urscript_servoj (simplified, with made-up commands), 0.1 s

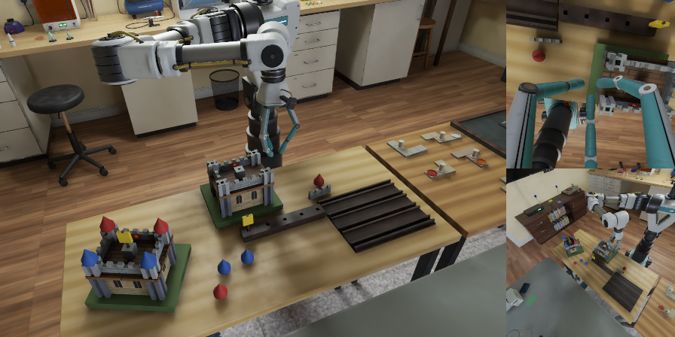R joints 109 63 -96 120 -83 93 -2, 412 -225 164, 4 -1 -100, -52 -85 -1, 22, tips 0 -18 199, 15 9 200, -15 9 199. Torso joints 277. Base. Camera 1082 -665 720, -69 38 -61, 51 86 -4
servoj([1.9091, 1.1028, -1.6678, 2.0913, -1.4519, 1.6186, -0.0351])
rq_move(223)
set_thumb([0.000, -0.018, 0.199])
set_index([0.015, 0.009, 0.200])
set_middle([-0.015, 0.009, 0.199])
set_torso([0.277])
set_base([0.000, 0.000, 0.0000])

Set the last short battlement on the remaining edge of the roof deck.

servoj([1.9156, 1.0184, -1.6875, 2.0335, -1.4450, 1.5904, -0.3867])
set_thumb([0.000, -0.017, 0.199])
set_middle([-0.015, 0.008, 0.200])
set_torso([0.276])
set_base([0.000, 0.000, 0.0002])
